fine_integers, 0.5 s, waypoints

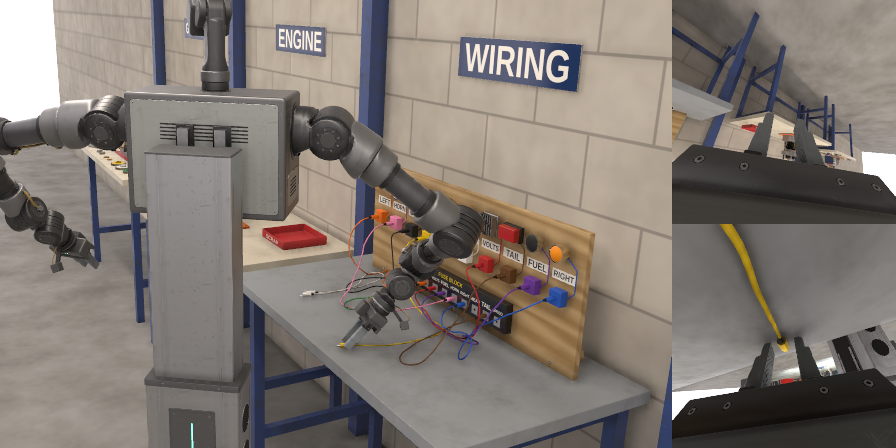R 244 -295 18, -18 62 -76, -96 -28 0, 30. L 383 487 137, 69 -18 -71, 26 97 0, 30. Base. Camera -1596 -484 865, 95 12 -27, 13 -99 3
24368,-29465,1821,-20882,15709,7691,2969,38288,48671,13728,3041,23380,-1254,2968,0,0,0

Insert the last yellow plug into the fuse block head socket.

24350,-29444,1811,-20894,15711,7669,0,38305,48715,13747,3008,23383,-1233,2968,-6,-2,-1
